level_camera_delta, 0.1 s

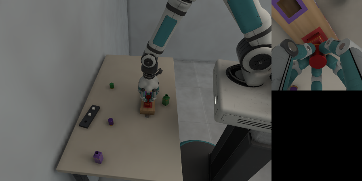R 56 676 665, 0 100 0, -9 0 -100, 21, tips 0 -17 147, 19 -6 147, 12 16 146, -11 15 147, -17 -5 146. Base. Camera 771, -1 68 73, 100 2 0

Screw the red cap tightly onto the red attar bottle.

R500500500500551500485t500512494i484506491m490486491r510486491l513504493
